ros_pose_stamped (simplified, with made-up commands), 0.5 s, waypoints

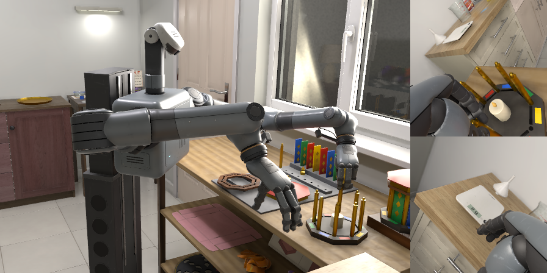R 500 -329 227, 0 0 -100, 85 -53 0, 96, tips 17 -13 122, 29 106 123, 6 107 125, -18 107 121. L 659 153 137, 1 -4 -100, -21 98 -4, 3, tips 17 -35 123, 24 -56 125, 6 -54 124, -13 -42 56. Base. Camera 601 -1248 665, -28 92 -27, 96 29 2
right_pose: {position: {x: 0.5001, y: -0.3286, z: 0.2265}, orientation: {x: -0.874, y: -0.487, z: -0.002, w: 0.001}}
right_gripper: {position: 0.0960}
right_thumb: {thumb_x: 0.0169, thumb_y: -0.0127, thumb_z: 0.1219}
right_index: {index_x: 0.0291, index_y: 0.1060, index_z: 0.1235}
right_middle: {middle_x: 0.0056, middle_y: 0.1070, middle_z: 0.1246}
right_ring: {ring_x: -0.0180, ring_y: 0.1068, ring_z: 0.1211}
left_pose: {position: {x: 0.6594, y: 0.1528, z: 0.1371}, orientation: {x: -0.107, y: 0.994, z: -0.018, w: 0.002}}
left_gripper: {position: 0.0030}
left_thumb: {thumb_x: 0.0169, thumb_y: -0.0355, thumb_z: 0.1230}
left_index: {index_x: 0.0243, index_y: -0.0557, index_z: 0.1246}
left_middle: {middle_x: 0.0056, middle_y: -0.0543, middle_z: 0.1245}
left_ring: {ring_x: -0.0135, ring_y: -0.0419, ring_z: 0.0564}
base: {forward: 0.0000, left: 0.0000, turn_left: 0.000}

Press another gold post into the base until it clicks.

right_pose: {position: {x: 0.4995, y: -0.3282, z: 0.2260}, orientation: {x: -0.874, y: -0.487, z: -0.002, w: 0.001}}
left_pose: {position: {x: 0.6594, y: 0.1528, z: 0.1211}, orientation: {x: -0.107, y: 0.994, z: -0.018, w: 0.002}}
left_gripper: {position: 0.0000}
left_thumb: {thumb_x: 0.0181, thumb_y: -0.0492, thumb_z: 0.1183}
left_index: {index_x: 0.0233, index_y: -0.0476, index_z: 0.1217}
left_middle: {middle_x: 0.0056, middle_y: -0.0466, middle_z: 0.1206}
left_ring: {ring_x: -0.0133, ring_y: -0.0420, ring_z: 0.0563}
base: {forward: 0.0000, left: 0.0000, turn_left: -0.001}
